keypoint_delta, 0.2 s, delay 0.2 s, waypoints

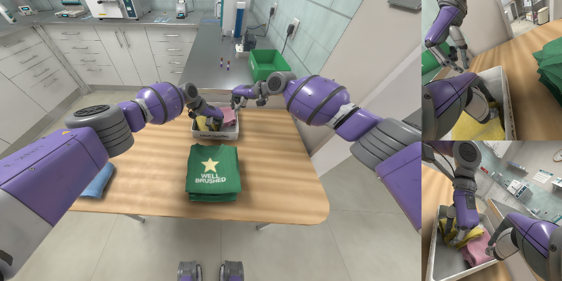R 108 402 502, -14 98 15, -70 -20 69, 0, tips 15 38 124, 16 56 126, 7 44 75, -10 40 66. L 21 484 448, 3 100 -7, -95 1 -30, 4, tips 16 -34 123, 16 -63 125, 7 -44 64, -10 -42 57. Base. Head 0 52. Camera 1311, 0 78 62, 100 0 0

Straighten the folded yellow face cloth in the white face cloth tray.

R500500500t500500500i500500500r500500500 L496504498502500501493501499t501489497i502514496m500499499r500499499 B500501500
